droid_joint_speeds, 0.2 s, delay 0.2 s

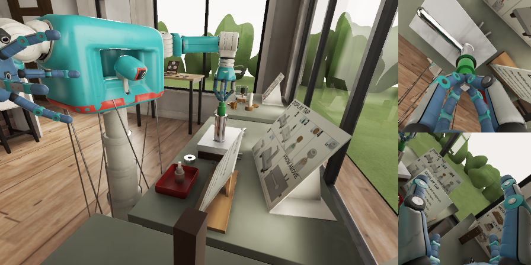R joints -11 37 36 135 -76 60 -121, 355 -340 381, 70 71 -7, 71 -70 -4, 126, tips 0 -73 123, 72 0 123, 0 72 123, -72 0 123. L joints 76 64 -67 116 -86 90 85, 400 235 261, -3 1 -100, 96 29 -2, 4, tips 0 8 123, 7 0 123, 0 -9 124, -11 0 123. Torso joints 507. Base. Camera 754 -510 439, -49 79 -38, 84 54 4

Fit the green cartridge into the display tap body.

[0.00, 0.00, 0.00, 0.00, 0.00, 0.00, 0.00, 0.00, 0.000, 0.000, 0.000, 0.000, 0.000, 0.000, 0.000, 0.000, 0.000, 0.000, 0.000, 0.000, -0.05, 0.00, -0.02, 0.02, -0.06, -0.04, 0.01, 1.00, 0.000, 0.000, 0.000, 0.000, 0.000, 0.000, 0.000, 0.000, 0.000, 0.000, 0.000, 0.000, 0.000, 0.000, 0.000, 0.00]
